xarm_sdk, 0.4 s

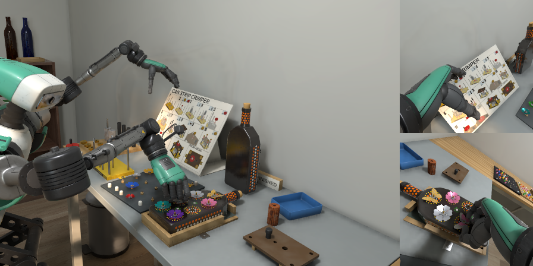R 598 -266 66, 17 5 -98, 33 -94 1, 10, tips 17 29 106, 18 64 108, 7 44 71, -10 40 63, -21 40 57. L 665 265 296, 20 -31 -93, -98 -4 -19, 96, tips 15 12 123, 21 -106 124, 4 -106 125, -13 -107 122, -28 -104 102. Base. Camera 354 -1146 555, 31 90 -30, 95 -31 4
right.set_servo_cartesian([597.8, -265.8, 65.8, 179.7, -10.1, 19.6])
right.set_gripper_position(85)
right.move_thumb(16.9, 29.0, 106.2)
right.move_index(17.6, 63.5, 108.0)
right.move_middle(6.6, 43.7, 70.7)
right.move_ring(-9.9, 40.2, 62.9)
right.move_little(-21.3, 39.8, 56.9)
left.set_servo_cartesian([665.4, 264.7, 295.8, -168.3, -18.2, -91.1])
left.set_gripper_position(850)
left.move_thumb(15.1, 12.0, 123.1)
left.move_index(21.1, -105.7, 124.2)
left.move_middle(4.0, -106.2, 125.3)
left.move_ring(-12.5, -106.9, 121.5)
left.move_little(-28.1, -104.4, 102.2)
base.move(0.0, 0.0, 0.0)

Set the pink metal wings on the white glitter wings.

right.set_servo_cartesian([598.0, -265.7, 61.0, 179.7, -10.1, 19.6])
right.set_gripper_position(100)
right.move_thumb(16.9, 27.5, 106.2)
right.move_index(17.6, 65.1, 108.0)
right.move_middle(6.5, 43.7, 70.6)
right.move_ring(-10.0, 40.2, 62.6)
right.move_little(-20.9, 39.9, 56.9)
left.set_servo_cartesian([665.6, 264.8, 295.8, -168.2, -18.2, -91.1])
base.move(-0.1, 0.0, 0.0)
